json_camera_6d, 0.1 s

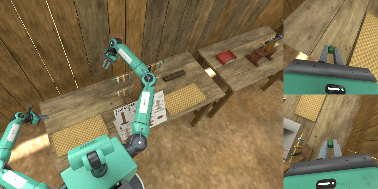R -277 -215 1453, -46 72 53, -82 -57 7, 16. L -751 176 1487, 49 6 87, 73 52 -44, 17. Base. Camera 1481, 8 -54 -84
{"right": {"position": [-0.277, -0.215, 1.453], "rotation": [-0.353, 0.396, -0.848, -0.816, -0.574, 0.071], "gripper": 0.016}, "left": {"position": [-0.751, 0.176, 1.487], "rotation": [0.479, -0.852, -0.211, 0.730, 0.520, -0.443], "gripper": 0.017}, "base": [0.000, 0.000, 0.000]}

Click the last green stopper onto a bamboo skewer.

{"right": {"position": [-0.276, -0.216, 1.454], "rotation": [-0.352, 0.395, -0.849, -0.816, -0.574, 0.071], "gripper": 0.000}, "left": {"position": [-0.750, 0.176, 1.488], "rotation": [0.480, -0.852, -0.209, 0.731, 0.520, -0.442], "gripper": 0.000}, "base": [0.000, -0.059, -0.042]}
